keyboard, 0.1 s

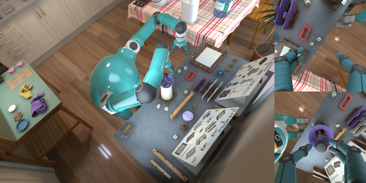R 25 869 627, 3 100 -1, 100 -3 -8, 44, tips 0 -31 146, 12 30 146, -12 31 147. L 152 946 863, 0 100 0, -97 0 24, 85, tips 0 52 146, 12 -51 147, -12 -51 147. Base. Camera 1173, -16 85 50, 98 18 0

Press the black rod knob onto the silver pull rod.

R> r11 s1 x1
